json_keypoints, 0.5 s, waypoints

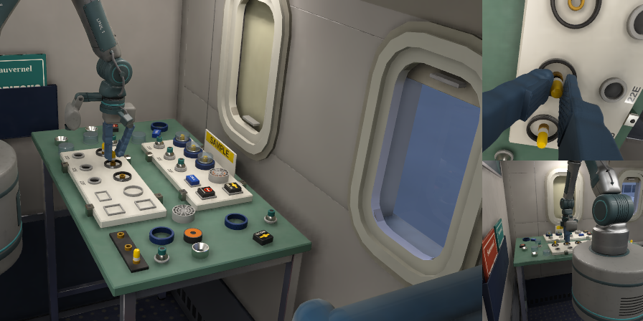R 435 74 55, -4 0 -100, -100 5 4, 12. Base. Camera -18 -1403 755, 47 78 -41, 88 -47 9
{"arm": {"points": [439.5, 74.0, 175.1, 451.1, 73.7, 54.6, 418.9, 75.1, 55.8]}, "base": [0.0, 0.0, 0.000]}

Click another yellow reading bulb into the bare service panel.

{"arm": {"points": [438.4, 73.8, 160.0, 445.7, 73.7, 39.7, 423.1, 74.8, 40.5]}, "base": [0.0, -0.1, 0.000]}
